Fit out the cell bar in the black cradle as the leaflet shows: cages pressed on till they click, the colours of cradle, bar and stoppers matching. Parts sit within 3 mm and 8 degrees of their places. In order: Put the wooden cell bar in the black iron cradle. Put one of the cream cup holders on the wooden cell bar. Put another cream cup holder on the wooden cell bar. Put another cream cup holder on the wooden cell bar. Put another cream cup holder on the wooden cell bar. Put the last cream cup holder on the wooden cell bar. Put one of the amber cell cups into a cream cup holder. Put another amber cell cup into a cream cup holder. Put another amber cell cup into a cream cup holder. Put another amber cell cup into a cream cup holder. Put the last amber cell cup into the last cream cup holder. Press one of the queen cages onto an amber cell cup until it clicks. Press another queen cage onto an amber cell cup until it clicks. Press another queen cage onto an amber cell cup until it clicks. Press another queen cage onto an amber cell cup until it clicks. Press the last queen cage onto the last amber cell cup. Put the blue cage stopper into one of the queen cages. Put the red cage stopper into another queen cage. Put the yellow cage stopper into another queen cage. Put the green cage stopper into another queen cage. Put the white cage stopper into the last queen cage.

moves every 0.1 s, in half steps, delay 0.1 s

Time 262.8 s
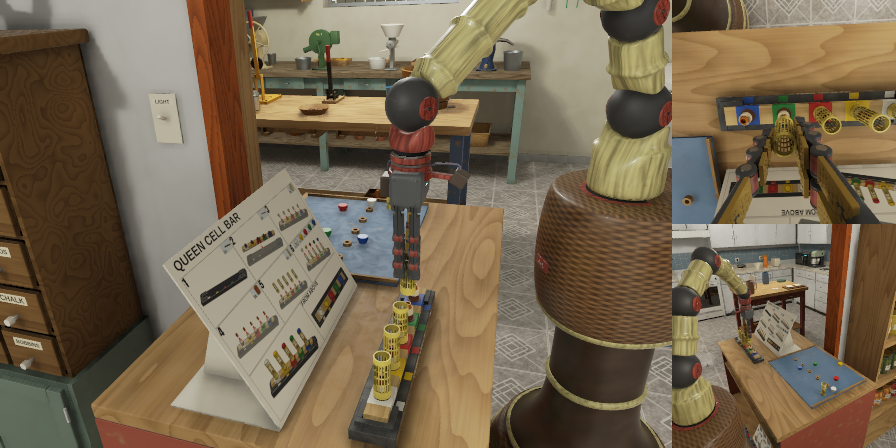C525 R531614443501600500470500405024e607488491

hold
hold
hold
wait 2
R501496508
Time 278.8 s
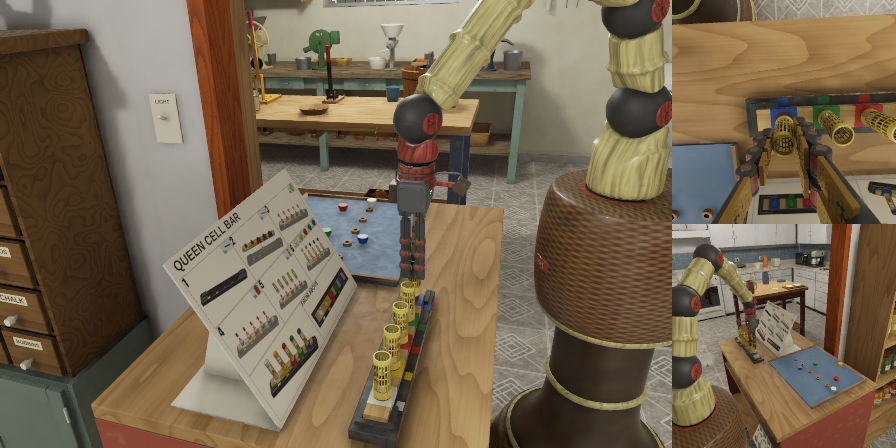C525 R536624460501600500470500405024e607486498

R502512502
R502510502
R502512502
R502512502
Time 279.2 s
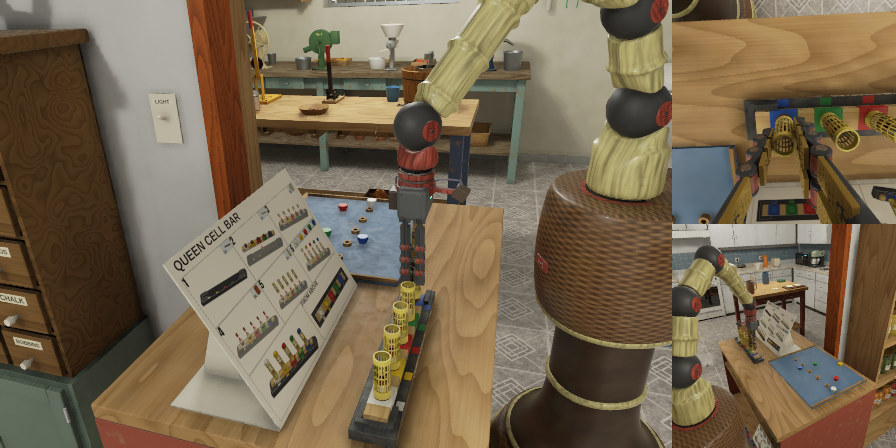C525 R536627460501600500470500405024e606487497

R503514504
R503512504
R503516504
hold
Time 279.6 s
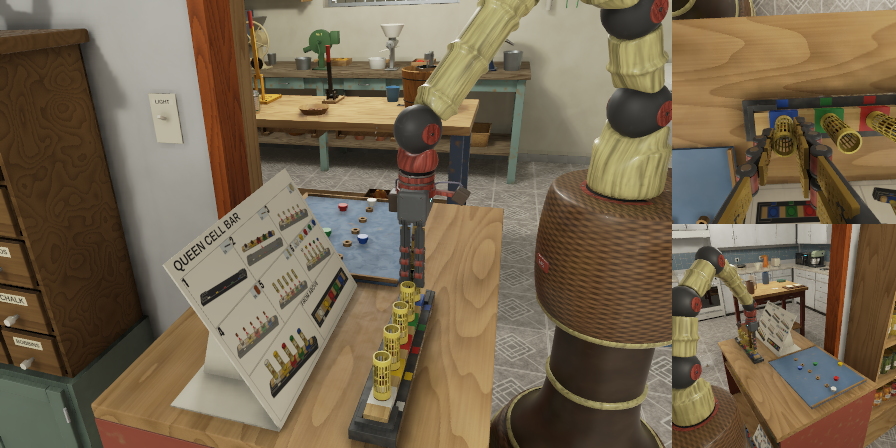C525 R536627460500600500470500405024e605488497

R505514503
R504502501
R504492501
R504488501
hold
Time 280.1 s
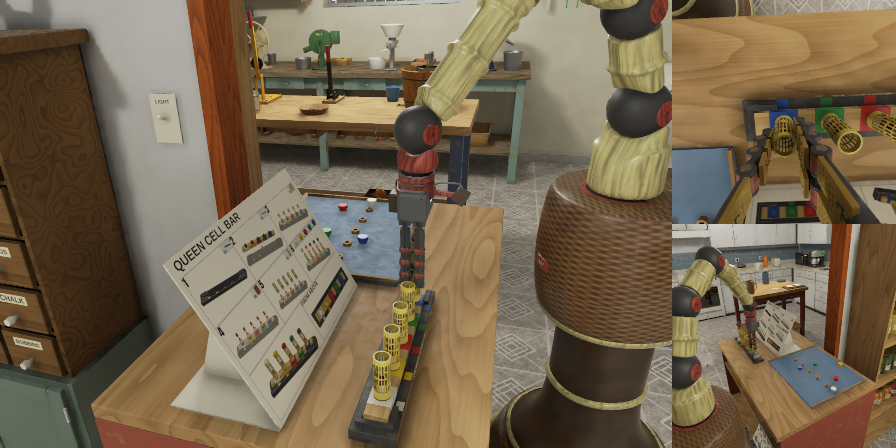C525 R536627460500600500470500405024e606488497

hold
R503494504
R503494504
hold
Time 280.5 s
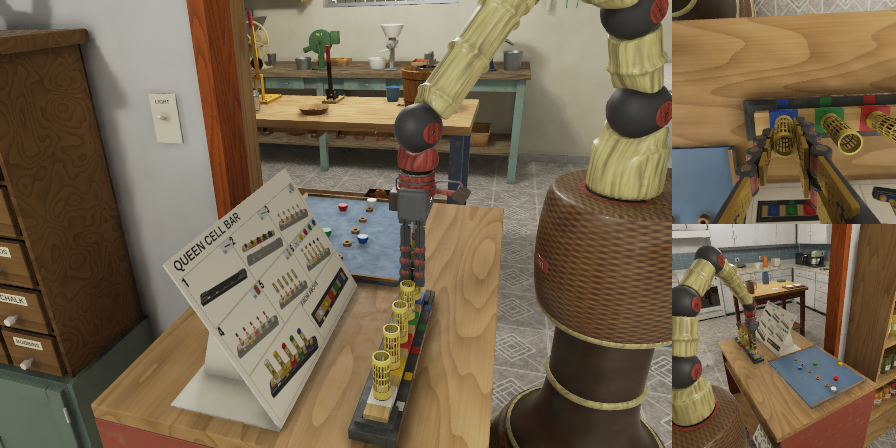C525 R536626460500600500470500405024e606487497

hold
R502500502
R502504502500498500510
R502504502
R502502502500500500500
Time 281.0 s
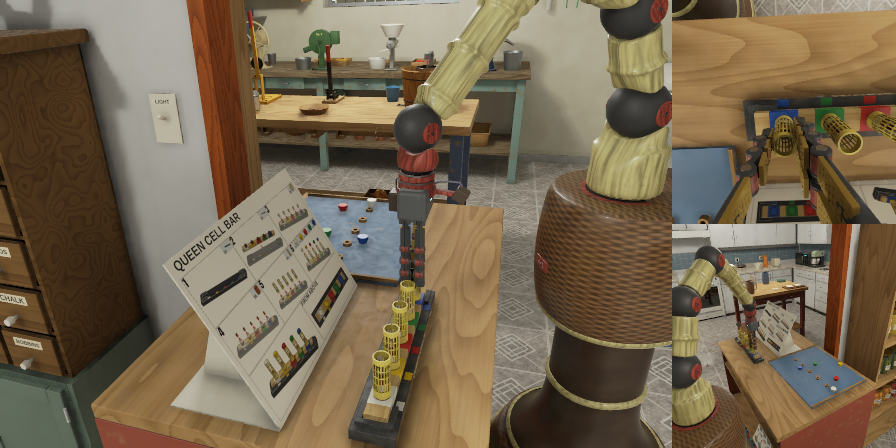C525 R536627460500600500471500404024e606488497

hold
hold
hold
hold
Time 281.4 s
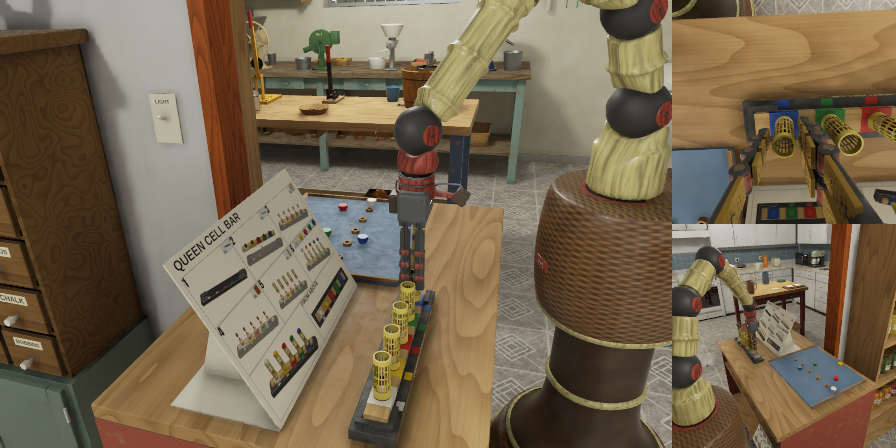C525 R536627460501600500470500405035e605488497

hold
R502492502
R502470502
R503444504
R501428506
R500430512
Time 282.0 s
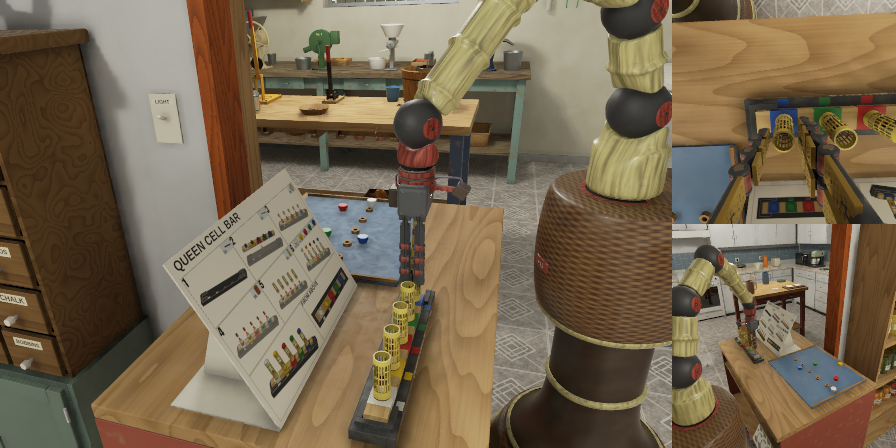C525 R536621460500600500470500405035e609484499

R495440521
R493452533500498500506
R489466548500496500500
R487476561500494500500
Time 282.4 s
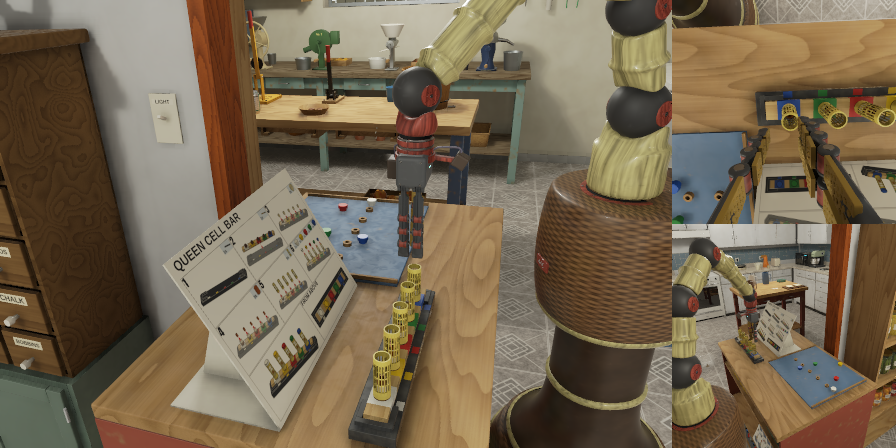C525 R535610464500600500471500404035e613480503

R481492578500492500500
R477504590500490500500
R475518603502490500500
R474528607502488500500
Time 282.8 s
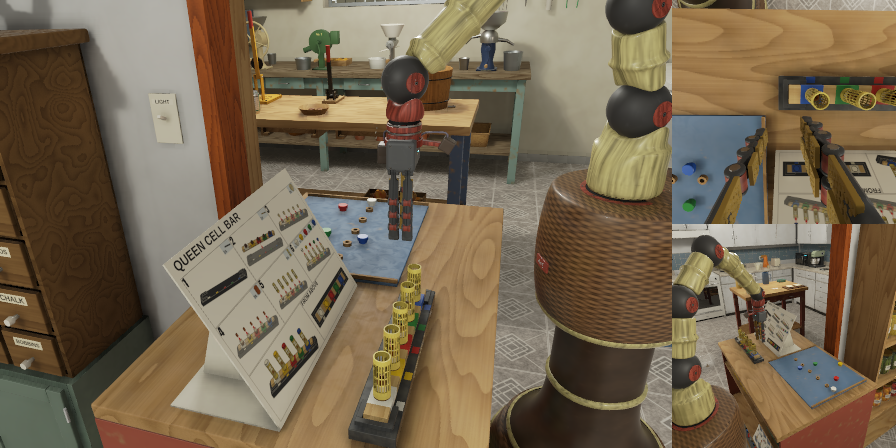C525 R530609480500600499477499403041e610479511

R474536611502488500500
R472536611500488500500
R472536611500488502500
R472536611502486502500
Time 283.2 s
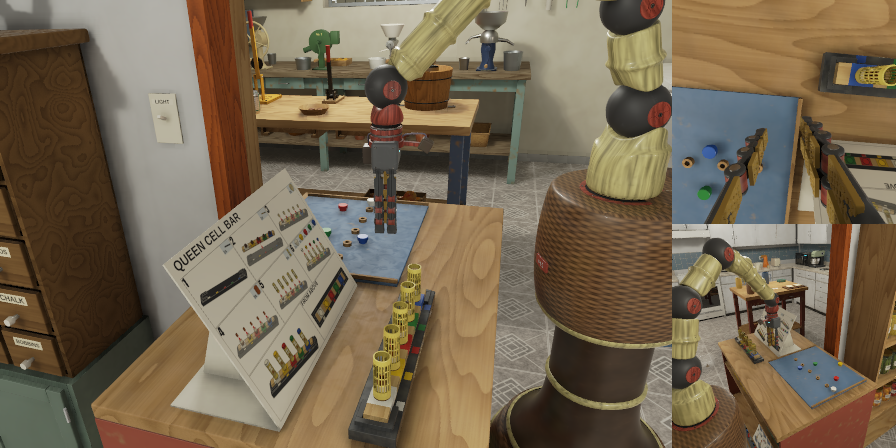C525 R524617502501600499485499401041e604483519

R474536611502486502500
R474538609502488502500
R474540607500490502500
R475542601
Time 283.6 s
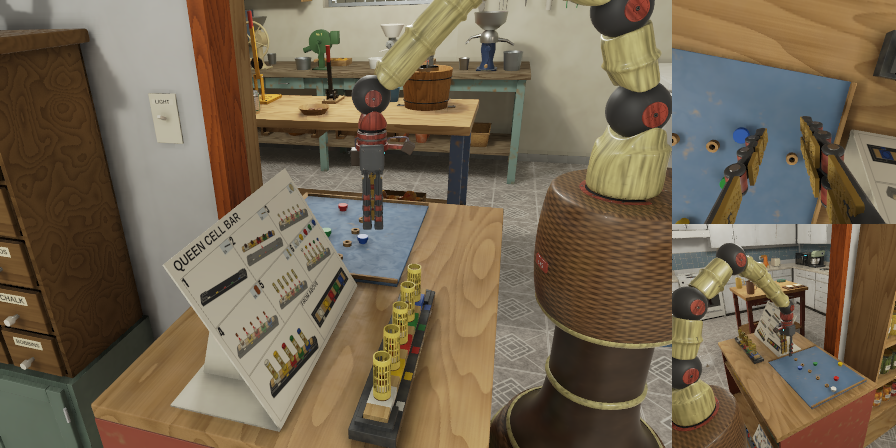C525 R518626526501600499495499400041e597488529

R482542580502496502500
R490542552
R497534523
R499522506
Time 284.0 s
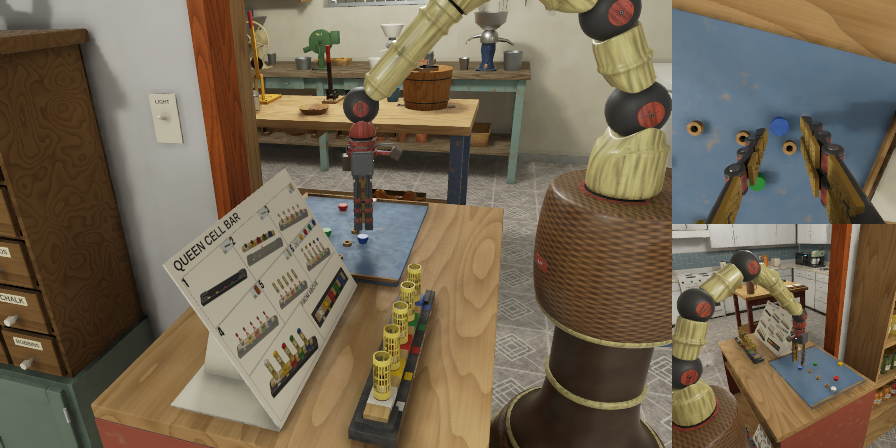C525 R515634538501600499496499400041e592494534

R502510500
R502502500500500500500
hold
hold
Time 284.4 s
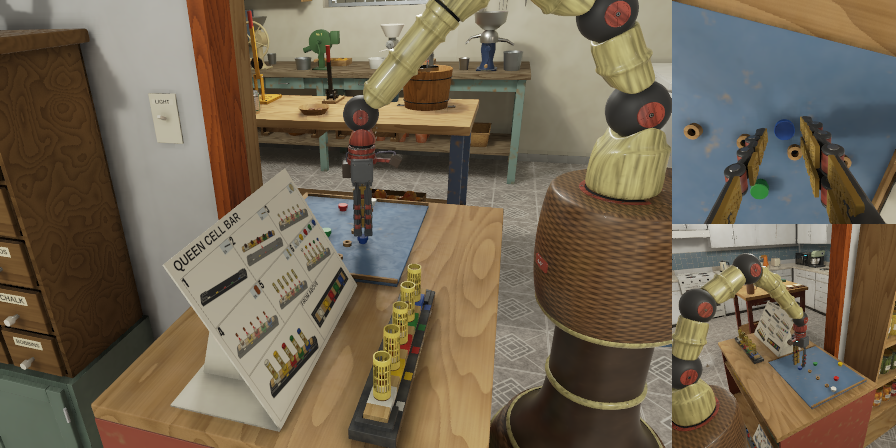C525 R515636538500600500496500400041e591495534

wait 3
R502496500
hold
R502496500
hold
hold
R502512500500502500500
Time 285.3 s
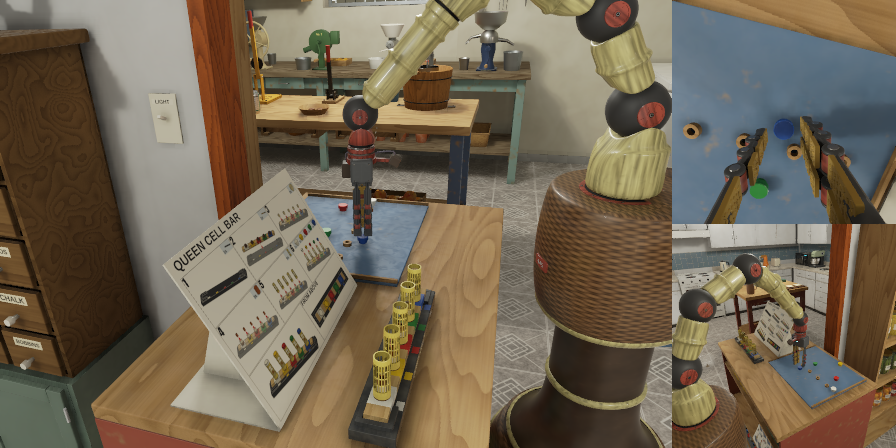C525 R514636538500600500496500400041e591495534

R502526500
R502530500500502500500
R500518502500500502481
R502508502
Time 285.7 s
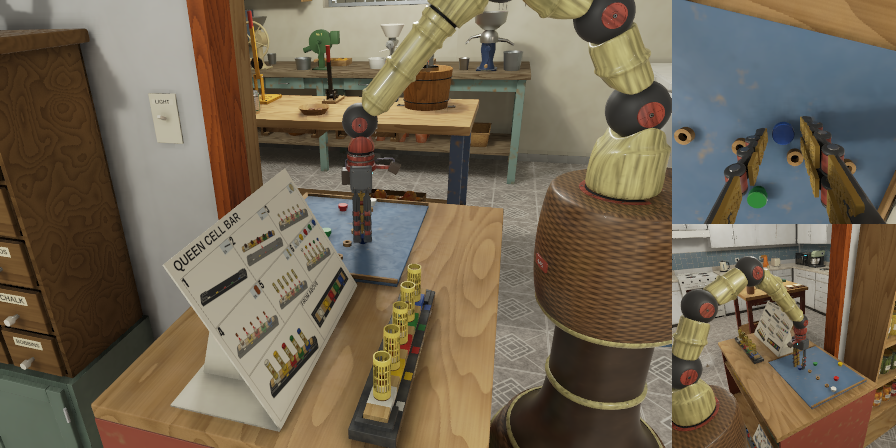C525 R514642538500600500495500400041e589498534

hold
hold
hold
hold
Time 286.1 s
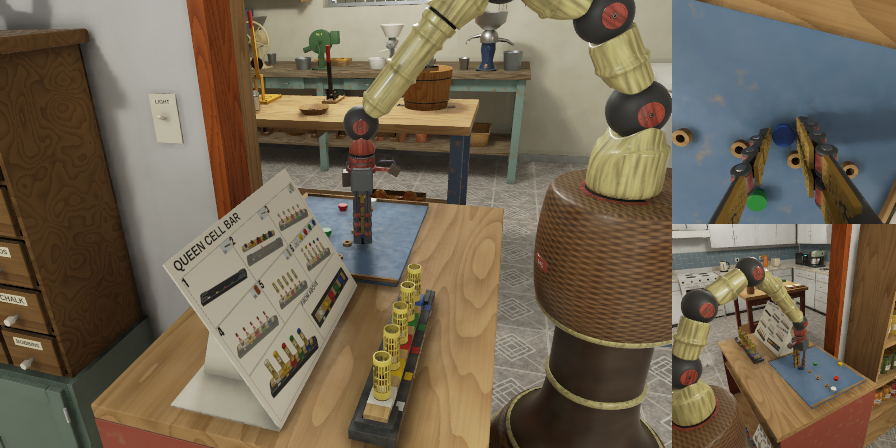C525 R514642538500600500496500400027e589498534

hold
R502496500500500500491
hold
hold
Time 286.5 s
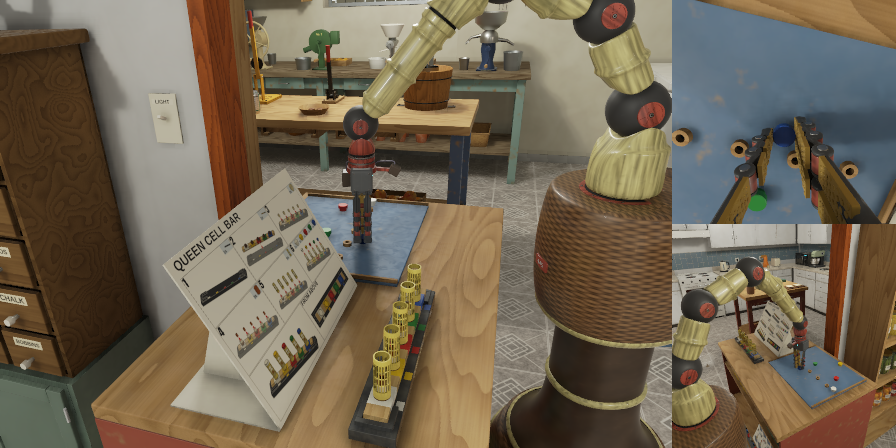C525 R514642537500600500496500400026e589498534

R502494502
R504482499
R505466491
R510454472
R515450451
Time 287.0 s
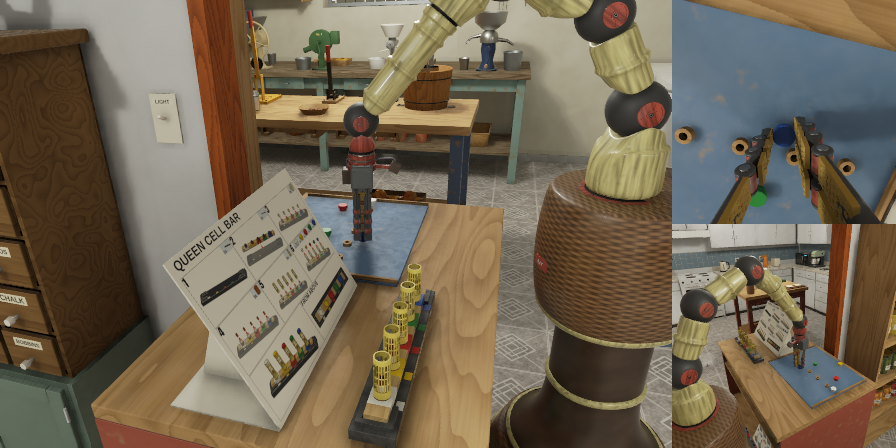C525 R515638536500600500495500400026e591494533

R521452428500504500500
R525456413500508498500
R528460403500512498500
R527458401498512498500
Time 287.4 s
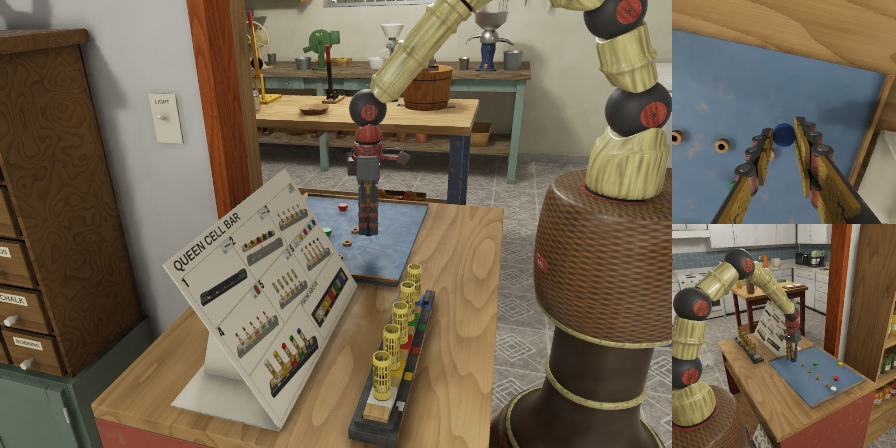C525 R519629522500600501492501400026e598488525

R529458400498512500500
R530458402498512500500
R530460402498512500500
R528458403498512498500
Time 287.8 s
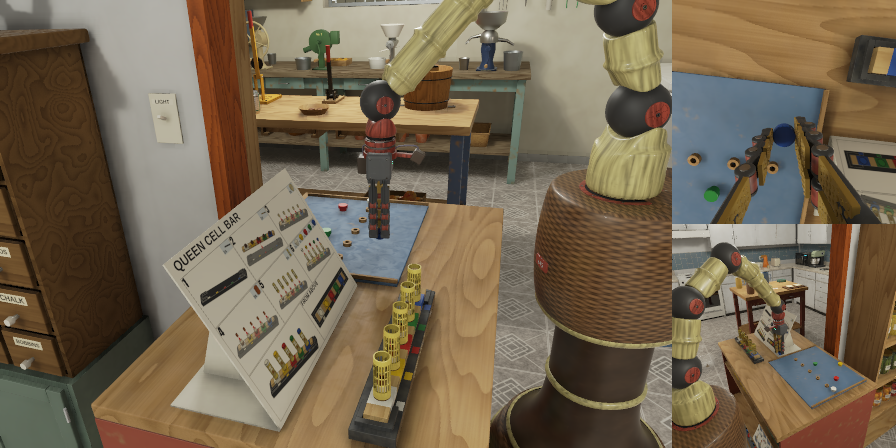C525 R525622501500600501483501401026e604484516

R528458403498512498500
R530458402498512498500
R529460400498512500500
R528460403500512500500
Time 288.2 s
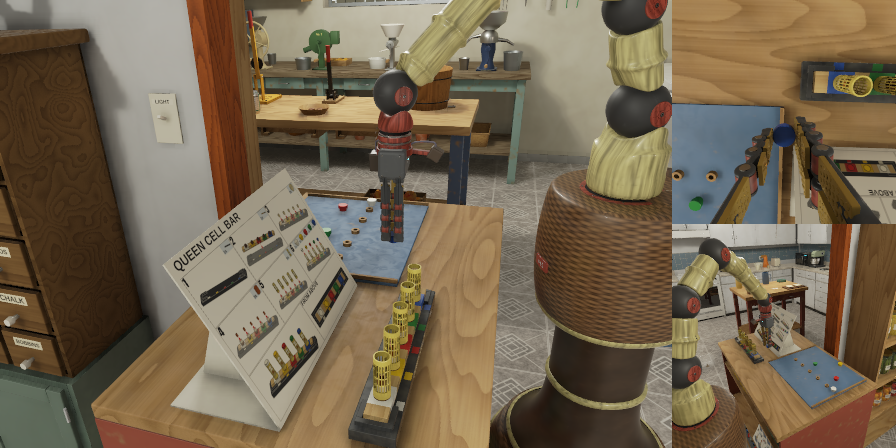C525 R530614481500600501475501403026e610481508

R526464407500508500500
R524474417498506498500
R519492438
R512508462
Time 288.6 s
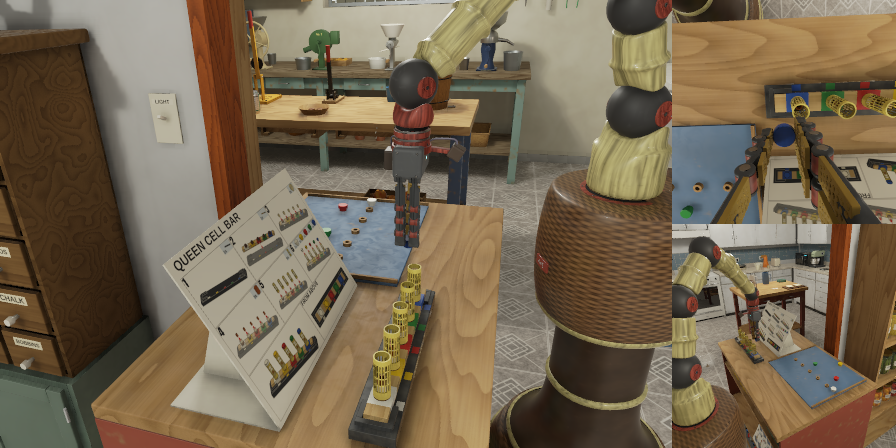C525 R535608463500600501470501405026e613480502

R507516483
R506516497
hold
R503500504
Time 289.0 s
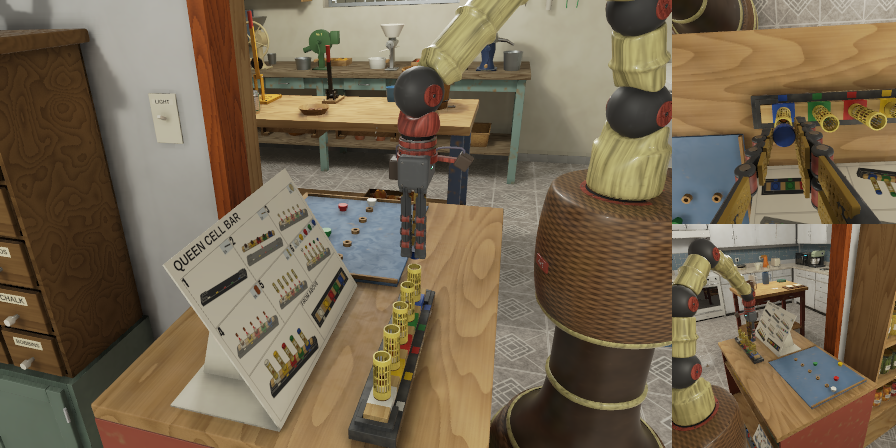C525 R536612459501600500470500405026e612481500

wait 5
R503496504
hold
hold
hold
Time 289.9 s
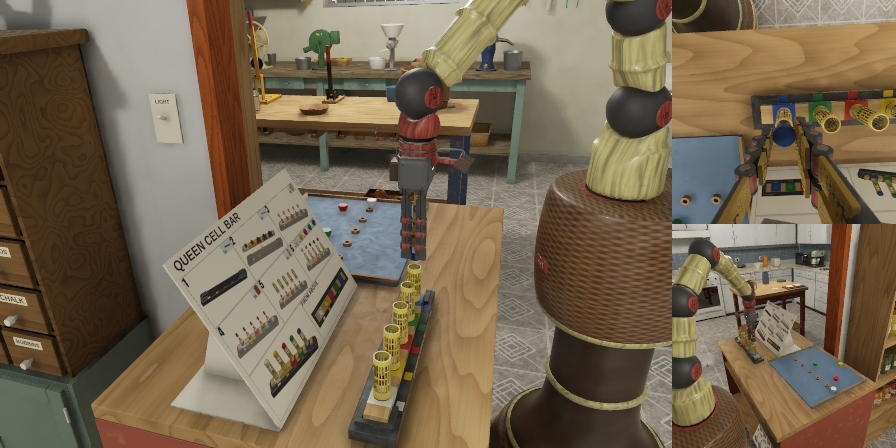C525 R536612460501600500470500405026e612481500

R500504502
R500512502
R501518504
R503516504
R502512502
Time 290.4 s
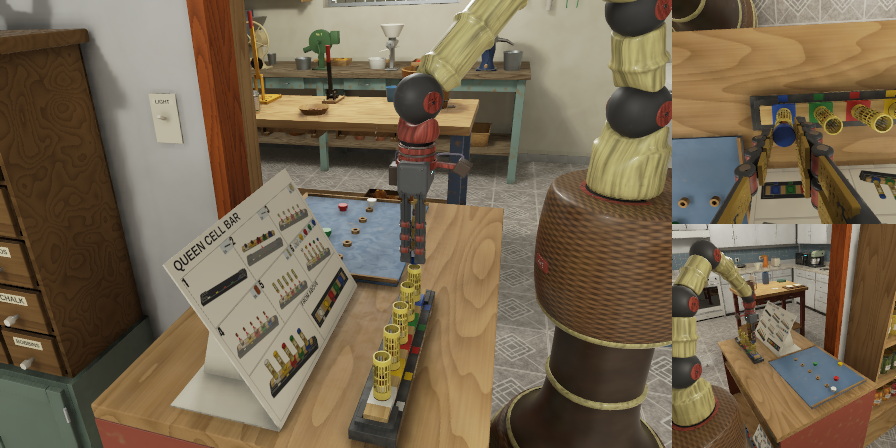C525 R536615460501600500470500405026e610483499

R502510502
R502510502
R503512504
R502508502
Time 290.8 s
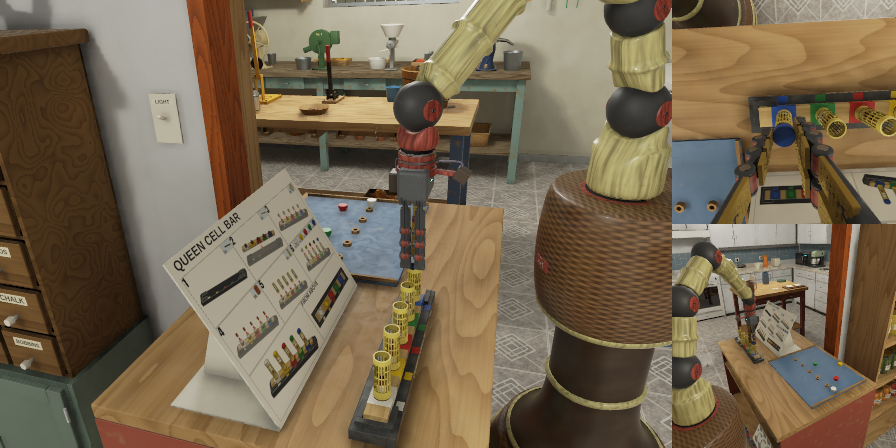C525 R536618460501600500470500405026e609484499

hold
R502498502
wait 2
R502498502500498500510
R502498502500498500509
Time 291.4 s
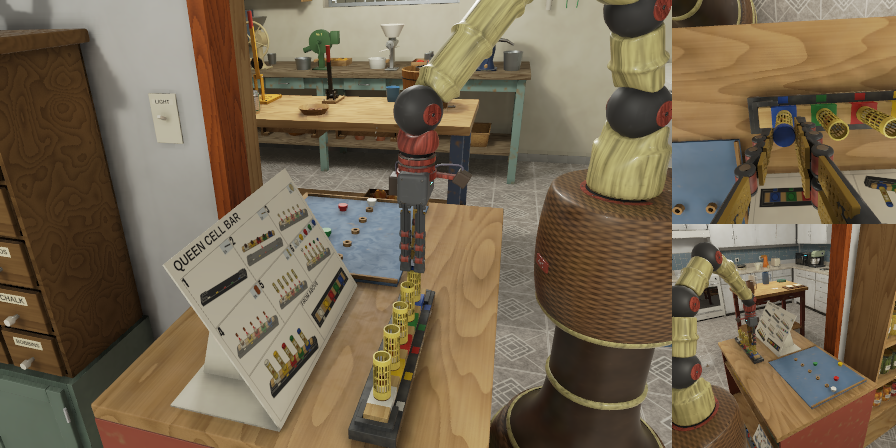C525 R536619460500600500470500405026e609484499

hold
hold
Re491496493
hold
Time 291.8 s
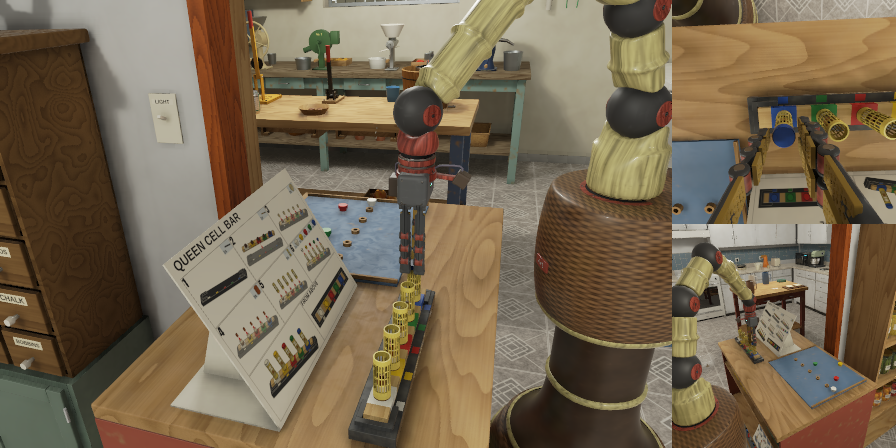C525 R536619459501600500470501404035e609484499

hold
R503494504
R501480506
R502466514
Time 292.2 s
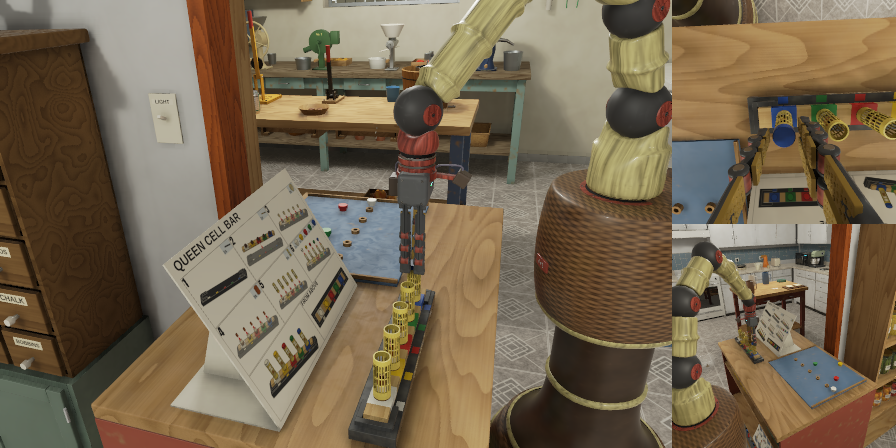C525 R536618460501600500470501404035e609483499

R501464534
R501472559
R497488587
R496498606500500500505
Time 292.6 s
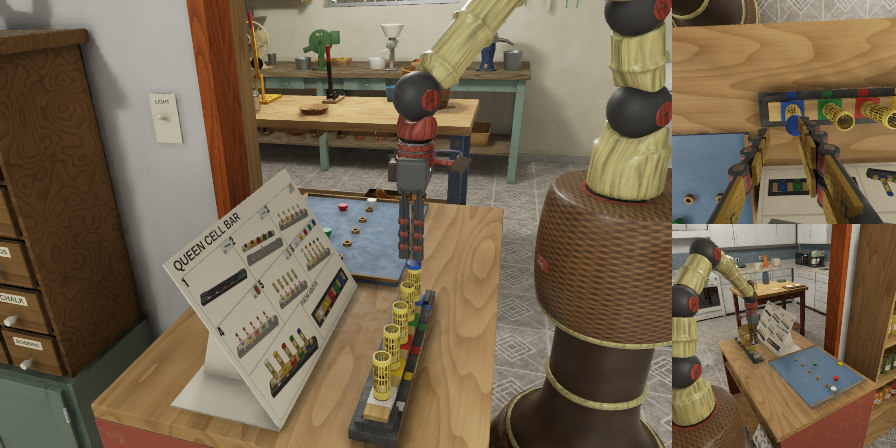C525 R536613467500600500470500404035e612480505

R495506616
R493506616
R489510615
R485510616
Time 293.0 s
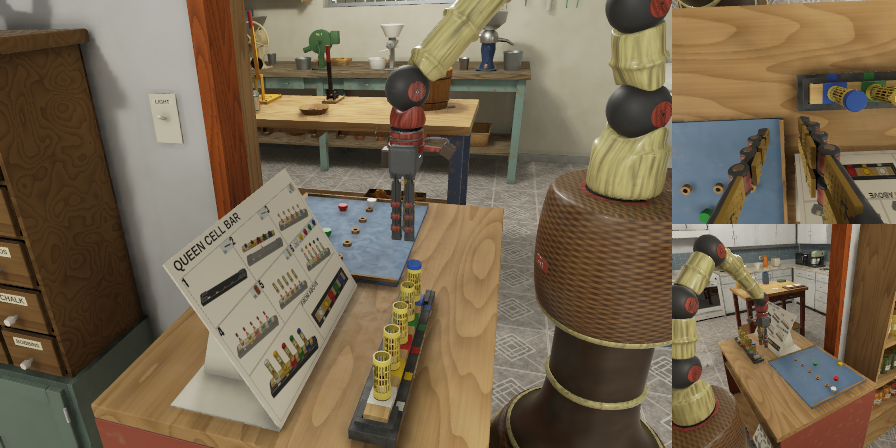C525 R534615490500600499470500404039e611478515

R481510614
R477510615
R473512613
R470514612
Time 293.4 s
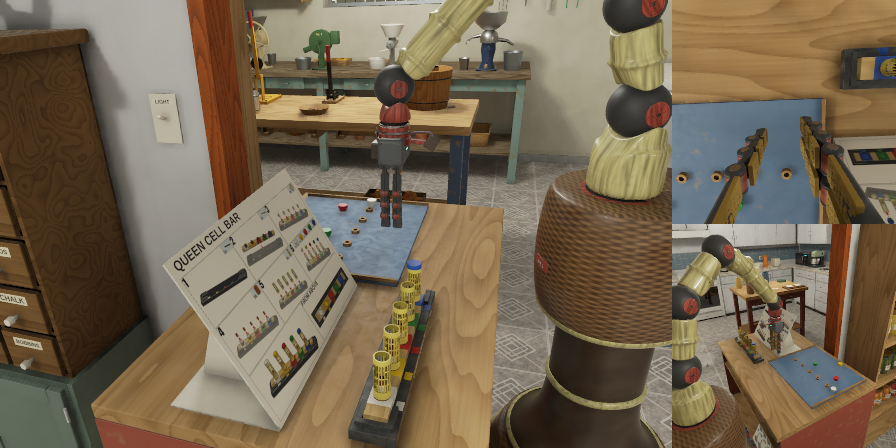C525 R529617513501600499470499404040e608480524

R468516612502500502500
R466514612
R464514611
R464514611
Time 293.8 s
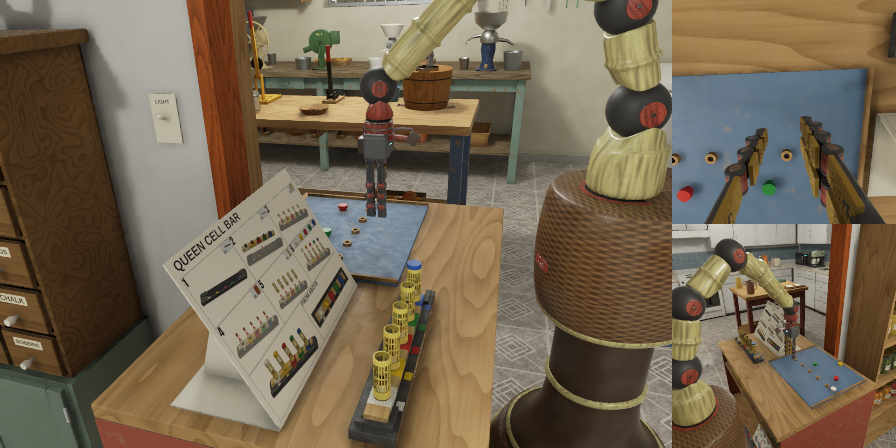C525 R523621535501600499470500404040e602484534

R464514609
R464514609
R464514609
R464516609
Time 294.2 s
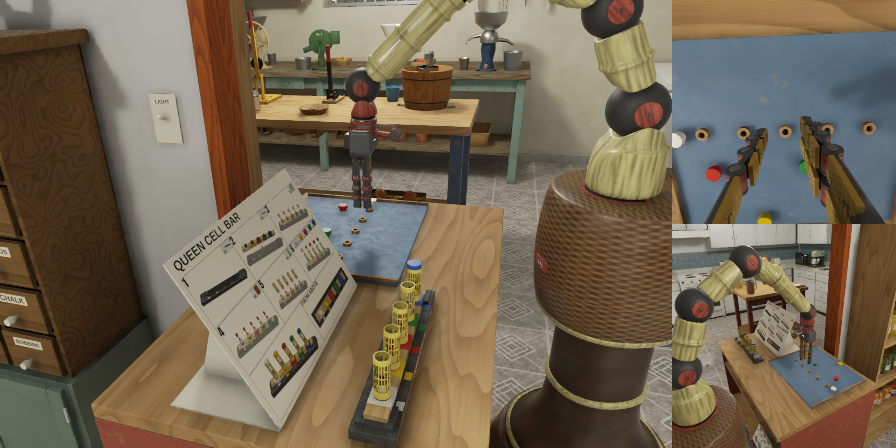C525 R515624556500600499470500404040e595490544

R462514609
R464516607
R465518602
R470522594
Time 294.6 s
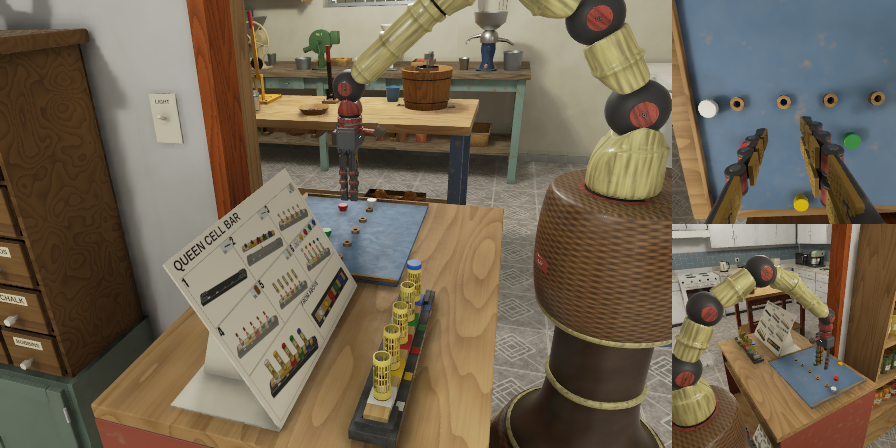C525 R507628578501600499470499404040e589499555

R476526570
R487530545
R494526517
R498518502
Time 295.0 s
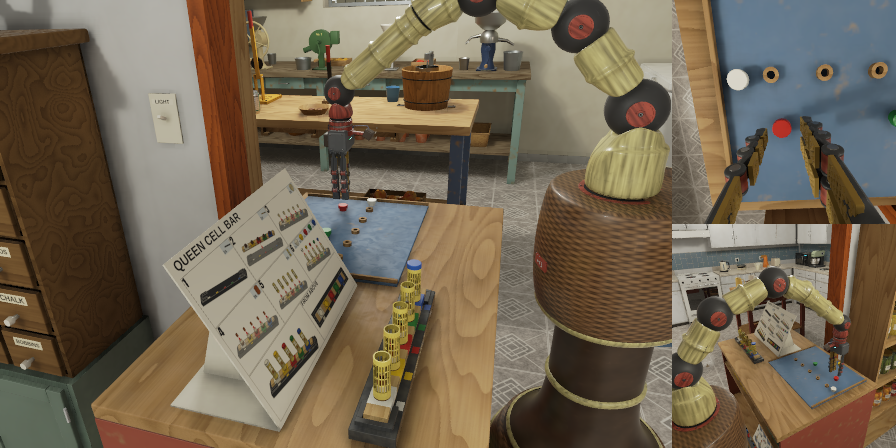C525 R502634592501600499470500404040e584507562

R501508496
hold
hold
hold
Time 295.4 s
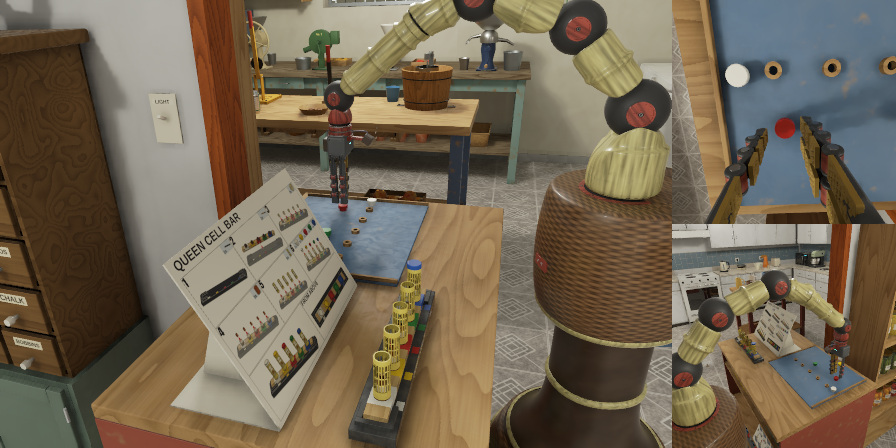C525 R502636592500600500470500404040e584507562

hold
R503496495
R503496493
hold
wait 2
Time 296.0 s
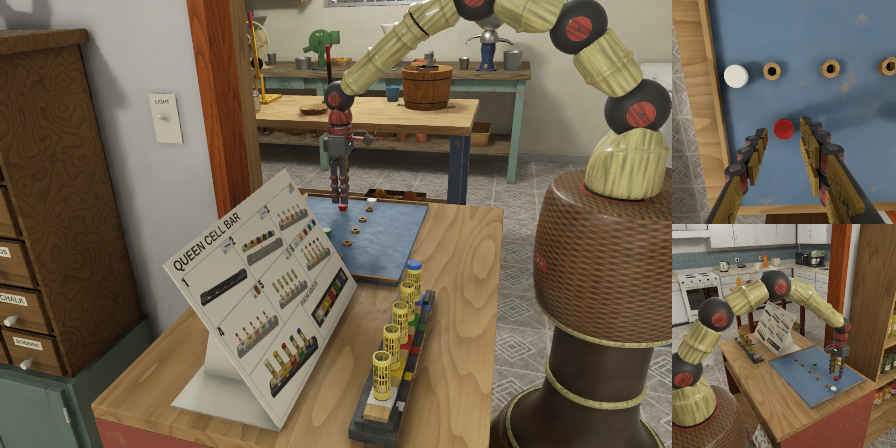C525 R502636591500600500470500404040e584507561

R502512500
R502524500500502500500
R504528499
R502518498500502500481
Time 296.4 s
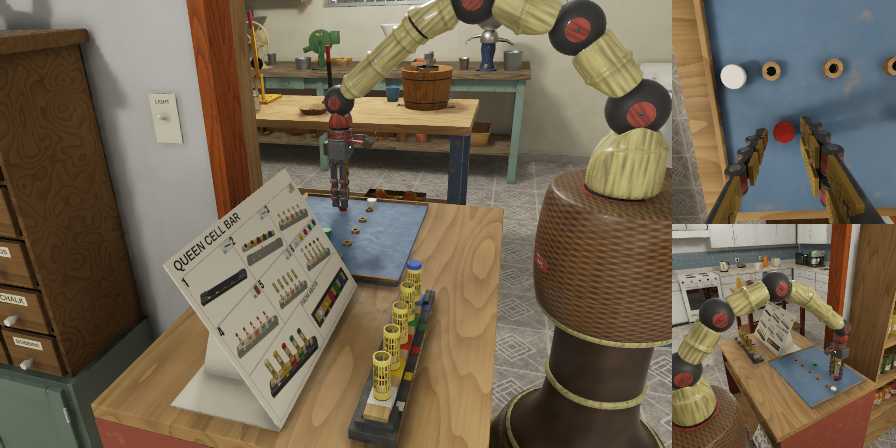C525 R502641591500600500470500405040e583510562

R502508498500500500500
hold
hold
hold
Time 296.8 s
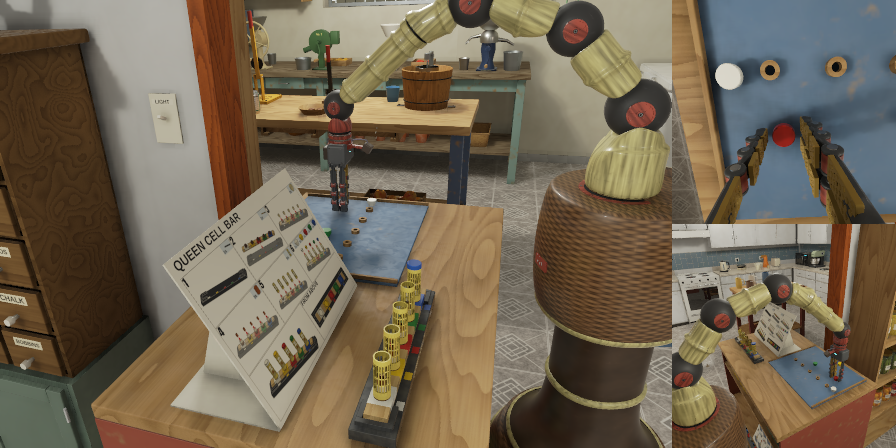C525 R502642591500600500470500405035e582511562

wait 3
R504496497500500500491
hold
R504492497
R503480495
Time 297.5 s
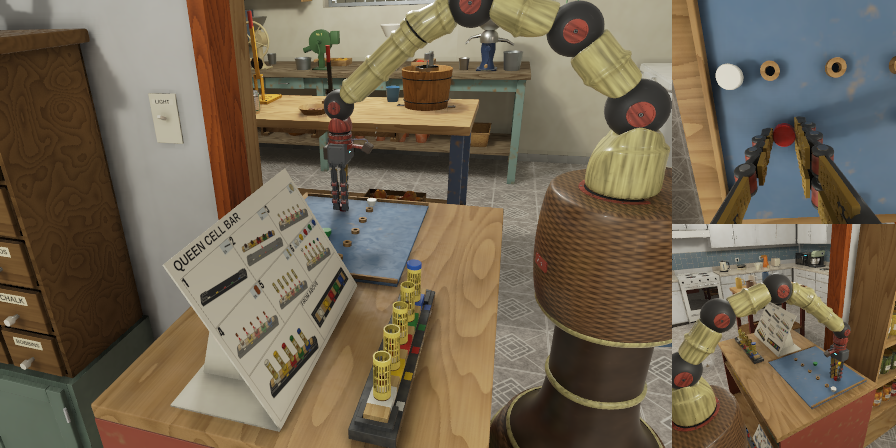C525 R502642591500600500470500405026e582510562

R504464487
R506456463
R510458436
R514466409
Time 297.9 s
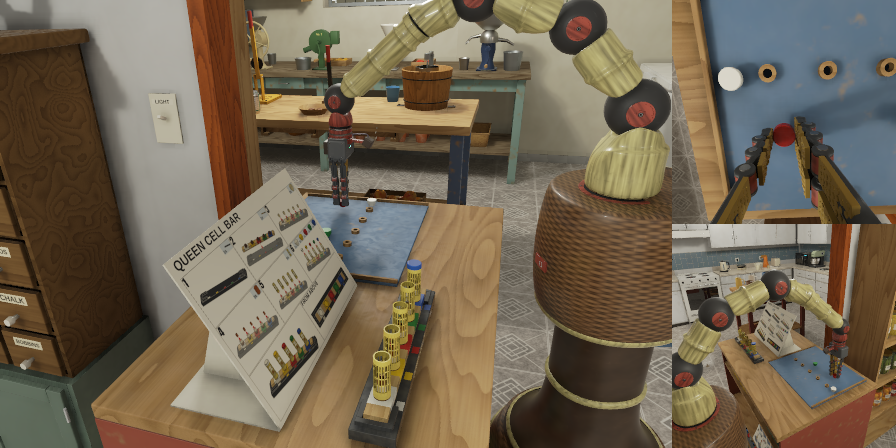C525 R503636587500600500470500405026e585505558

R516470392
R519474384
R517474382
R519476382
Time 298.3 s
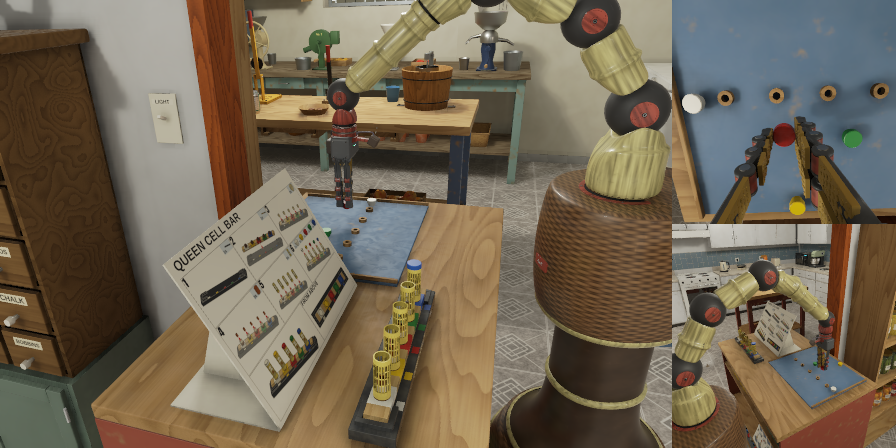C525 R506631566500600501470501405026e589497546

R519476382
R519476382
R519476382
R519474384
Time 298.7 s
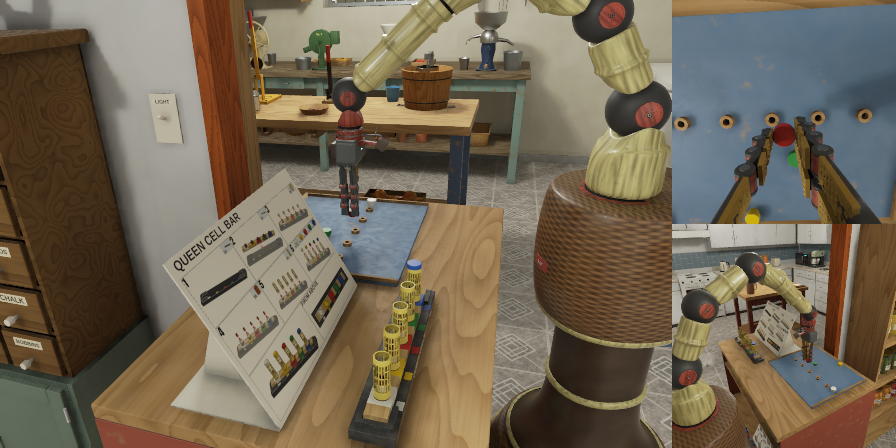C525 R509627542500600501470501405026e593492534

R519474384
R517476384
R517476384
R519476384
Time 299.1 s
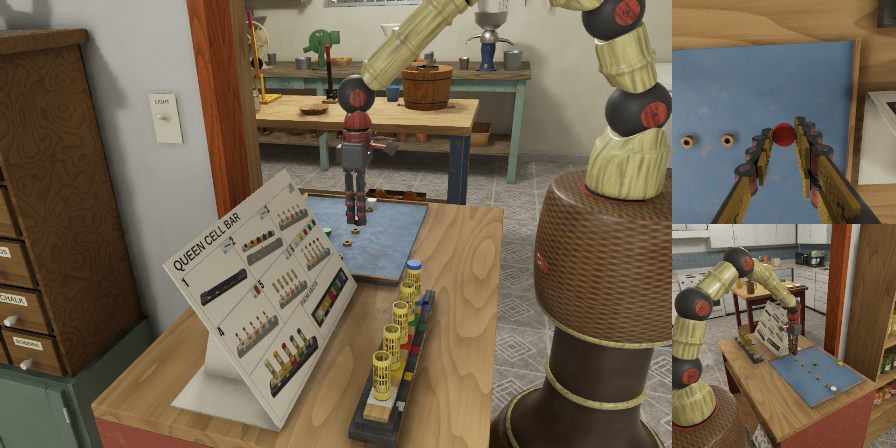C525 R512622518500600501470501405026e596488523

R519476384
R519476384
R517476386
R517474386
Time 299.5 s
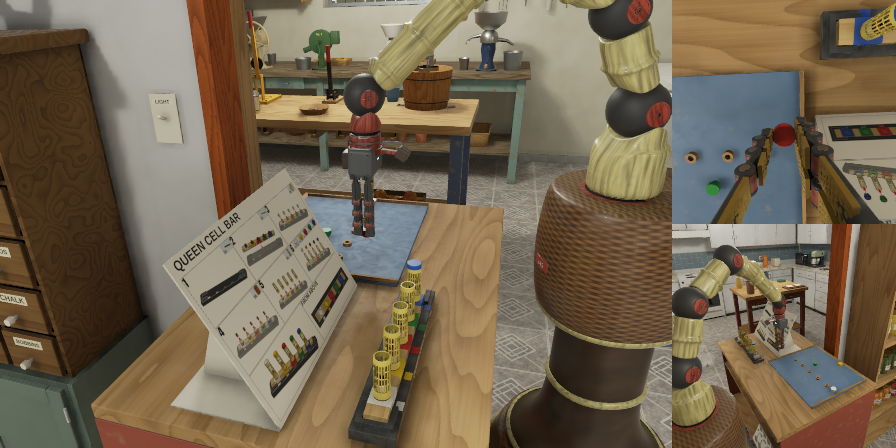C525 R516618492500600501470501405026e600487513

R517474386
R517474386
R517476386
R519476386
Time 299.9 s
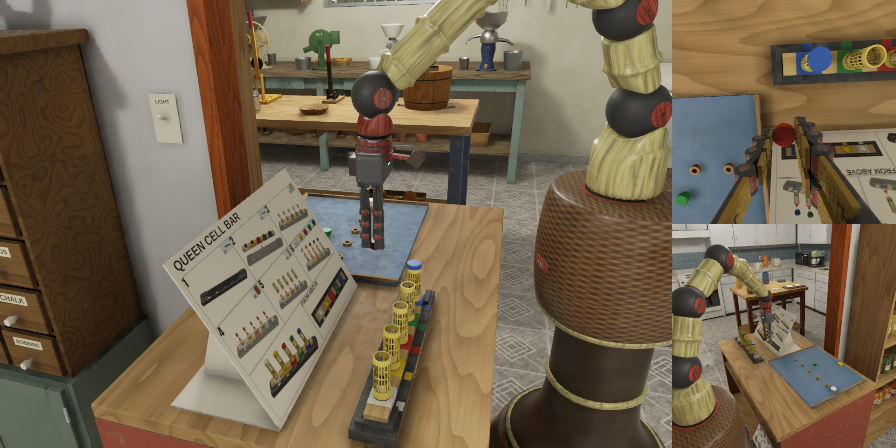C525 R519614471500600501470501405026e602487502

R519476386
R517474384
R517476386
R518482390
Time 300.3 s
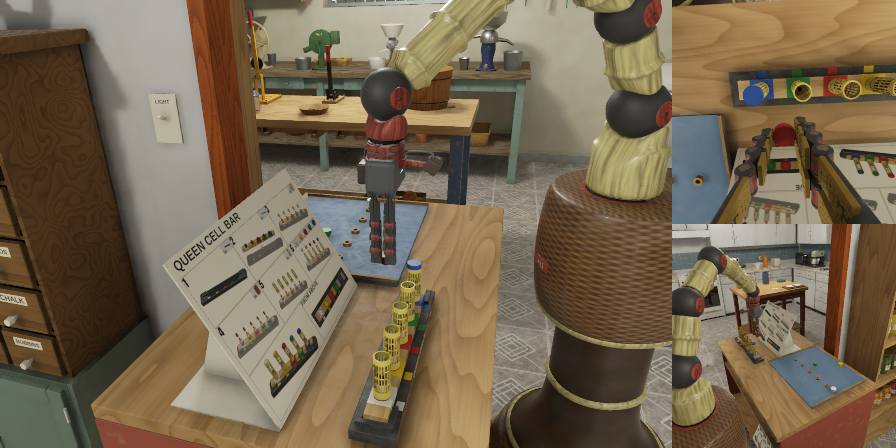C525 R523609448500600501470501405026e603489492

R517486398
R515500423
R510512448
R505518477
